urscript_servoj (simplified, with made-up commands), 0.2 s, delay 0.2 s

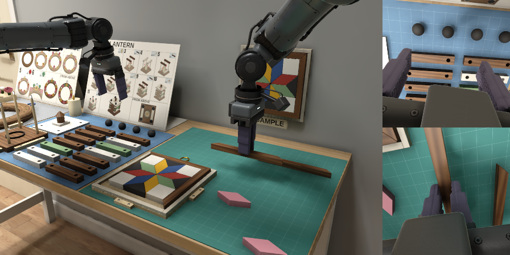R joints 8 58 -50 106 -59 -41 22, 271 -318 878, 0 0 -100, 100 -1 0, 16. L joints -22 7 -12 118 -4 -86 11, 326 186 940, 16 -2 -99, -11 -99 0, 94. Torso joints 788. Base. Camera -453 -603 1219, 80 49 -35, 52 -85 -1
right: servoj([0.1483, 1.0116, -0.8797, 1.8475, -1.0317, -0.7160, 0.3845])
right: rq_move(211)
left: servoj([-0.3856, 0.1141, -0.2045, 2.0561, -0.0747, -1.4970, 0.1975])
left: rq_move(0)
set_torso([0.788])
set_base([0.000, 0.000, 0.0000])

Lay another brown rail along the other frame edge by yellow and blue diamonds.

right: servoj([-0.0021, 0.9908, -0.9891, 2.0483, -0.8914, -0.9388, 0.4533])
right: rq_move(233)
left: servoj([-0.3855, 0.1158, -0.2056, 2.0574, -0.0741, -1.4973, 0.1986])
set_base([0.000, 0.000, -0.0001])
